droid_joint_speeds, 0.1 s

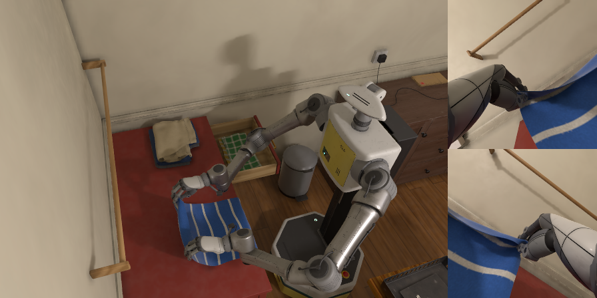R joints 35 26 -42 81 -36 -37 81, 810 -129 959, 72 8 -69, 69 7 72, 0, tips 19 53 131, 27 61 136, 6 56 134, -11 52 132. L joints 58 45 -84 84 -33 -49 120, 811 146 966, 72 -8 -69, -69 8 -72, 0, tips 19 -54 131, 27 -61 137, 5 -58 136, -11 -52 131. Torso joints 765. Base. Camera 876 829 2328, -20 -65 -74, -96 29 0

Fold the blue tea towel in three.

[0.04, -0.14, 0.11, -0.40, -0.24, 0.28, 0.17, 1.00, 0.000, 0.000, 0.000, 0.000, 0.000, 0.000, 0.000, 0.000, 0.000, 0.000, 0.000, 0.000, 0.00, -0.16, 0.03, -0.37, -0.06, 0.17, 0.06, 1.00, 0.000, 0.000, 0.000, 0.000, 0.000, 0.000, 0.000, 0.000, 0.000, 0.000, 0.000, 0.000, 0.000, 0.000, 0.000, 0.00]
